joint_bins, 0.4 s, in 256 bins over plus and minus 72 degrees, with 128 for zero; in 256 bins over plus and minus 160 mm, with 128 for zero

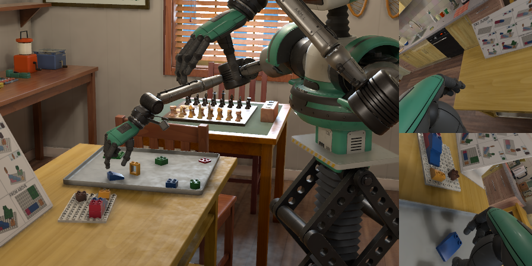R joints 43 65 -55 91 56 -38 -1, 559 -362 54, 17 -21 -96, 89 45 6, 28, tips 15 17 124, 15 76 126, 6 43 74, -10 40 66, -21 39 59. L joints 85 62 -40 109 75 -104 36, 460 291 440, 0 0 -100, -100 0 0, 96, tips 15 12 123, 21 -106 124, 4 -106 125, -13 -107 122, -28 -104 102. Torso joints 328. Base. Camera 806 1405 637, -27 -93 -26, -96 28 2

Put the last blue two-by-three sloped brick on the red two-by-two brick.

129 124 128 132 102 111 173 74 128 128 128 128 128 128 128 128 128 128 128 128 128 128 128 128 128 128 128 128 128 128 255 128 128 128 128 128 128 128 128 128 128 128 128 128 128 128 128 128 128 128
